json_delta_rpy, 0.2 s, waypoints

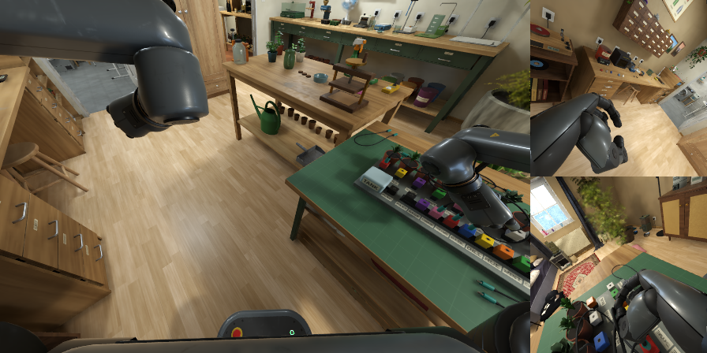R 343 -602 130, 7 -84 -54, -97 6 -23, 0, tips 15 42 108, 24 50 109, 6 45 63, -14 43 56. L 508 241 344, 90 19 -40, 31 -91 27, 5, tips 17 -31 108, 25 -61 109, 6 -44 75, -13 -40 66. Base. Head -1 47. Camera 130 -3 527, 68 -2 -74, -3 -100 0

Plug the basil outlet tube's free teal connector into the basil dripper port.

{"right": {"position": {"x": 3.3, "y": 4.8, "z": 6.8}, "rotation": {"roll": 0.2, "pitch": -0.2, "yaw": 0.0}, "thumb": {"thumb_x": 3.3, "thumb_y": 6.6, "thumb_z": -3.6}, "index": {"index_x": 0.0, "index_y": -6.3, "index_z": -4.1}, "middle": {"middle_x": 0.0, "middle_y": 0.0, "middle_z": -0.1}, "ring": {"ring_x": 0.2, "ring_y": -0.5, "ring_z": 0.5}}, "left": {"position": {"x": -0.4, "y": 1.1, "z": -0.1}, "rotation": {"roll": -0.1, "pitch": 0.0, "yaw": 0.0}, "thumb": {"thumb_x": 0.3, "thumb_y": -0.4, "thumb_z": -0.3}, "index": {"index_x": 0.6, "index_y": 0.0, "index_z": 0.0}, "middle": {"middle_x": 0.0, "middle_y": 0.1, "middle_z": 0.1}, "ring": {"ring_x": -0.1, "ring_y": -0.1, "ring_z": -0.1}}}
